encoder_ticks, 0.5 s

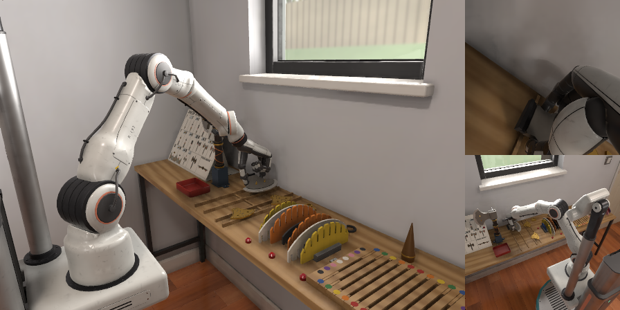R joints -25 33 92 151 -28 -119, 724 273 51, 0 0 -100, 100 2 0, 31, tips 22 30 176, 22 103 178, 9 61 101, -14 57 90, -30 56 81. Torso joints 369. Base. Camera -50 -785 555, 51 81 -29, 84 -55 -4
1762,2422,3095,3766,1724,689,31,22,30,176,22,103,178,9,61,101,-14,57,90,-30,56,81,369,0,0,2048

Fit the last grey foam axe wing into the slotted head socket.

1762,2416,3091,3785,1712,675,16,24,64,167,26,69,169,9,61,93,-14,59,82,-30,58,75,369,0,0,2048
